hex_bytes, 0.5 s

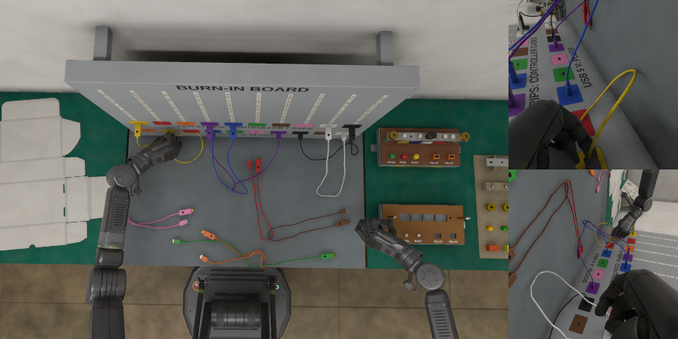R 360 1111 -1, 1 58 81, -100 0 1, 17, tips 17 25 107, 17 69 108, 7 44 75, -10 40 66, -21 40 59. L -268 1202 263, 2 59 81, -100 0 2, 0, tips 19 -39 103, 20 -50 104, 7 -44 67, -10 -40 60, -21 -40 54. Base. Camera 1275, 1 99 13, 100 -1 0

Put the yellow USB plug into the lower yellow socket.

7FF7FF807800800800D1E8008008008008008008008008008008008008008008008207FF7DD800800800FE58008008008008008008017F27D78037E77DC7FA7EE7DF800800800
